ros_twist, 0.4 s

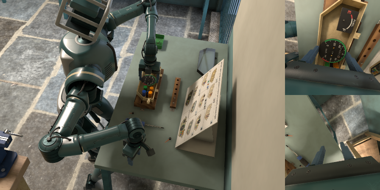R 268 -453 151, 0 0 -100, -47 -88 0, 49. L 331 91 78, 0 -1 -100, 98 -20 0, 85. Base. Camera 283 -1110 1256, 1 68 -74, 100 2 3

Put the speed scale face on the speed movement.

right_twist: {linear: {x: 0.000, y: 0.000, z: 0.000}, angular: {x: 0.00, y: 0.00, z: 0.00}}
right_gripper: {position: 0.049}
left_twist: {linear: {x: 0.001, y: 0.000, z: 0.004}, angular: {x: -0.01, y: 0.01, z: 0.00}}
left_gripper: {position: 0.100}
cmd_vel: {linear: {x: 0.000, y: 0.000}, angular: {z: 0.000}}
